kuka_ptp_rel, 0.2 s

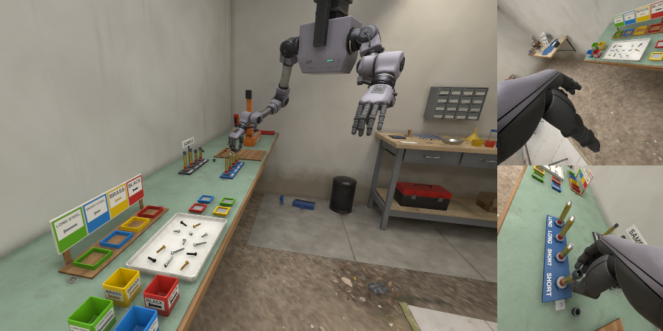R joints -24 19 97 13 -37 7, 331 -385 92, -1 -1 -100, 100 -4 -1, 24, tips 15 27 124, 22 66 125, 5 66 125, -11 40 66, -27 37 59. L joints 25 25 91 25 -79 1, 592 425 353, 0 0 -100, -100 0 0, 96, tips 15 12 123, 26 -105 124, 5 -106 125, -16 -106 122, -40 -102 103. Torso joints 717. Base. Camera 1387 642 464, -72 -63 -31, -66 75 2

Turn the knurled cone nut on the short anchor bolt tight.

R: PTP_REL {A1 1.91, A2 6.98, A3 -0.70, A4 25.57, A5 -3.91, A6 -30.95}
